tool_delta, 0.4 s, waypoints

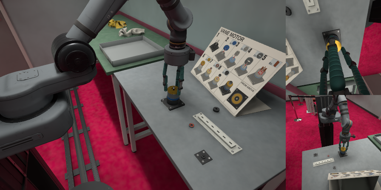R 124 444 636, 0 100 0, -54 0 -84, 59. Base. Camera 535, -3 60 80, 100 5 0

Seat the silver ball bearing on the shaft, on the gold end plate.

R500500497500500499511 B500501500
